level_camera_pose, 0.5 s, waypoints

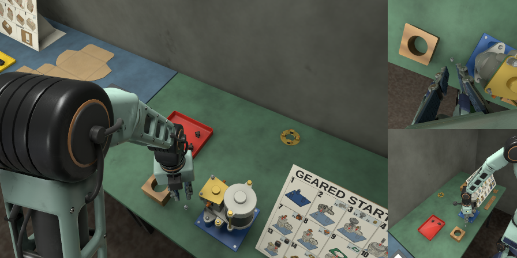R -109 761 348, 0 100 -1, 100 0 8, 22. Base. Camera 1719, -8 79 61, 100 10 0
R473690337500600499600500508022 B500500500

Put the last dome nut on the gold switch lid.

R473708337500600499583500556022
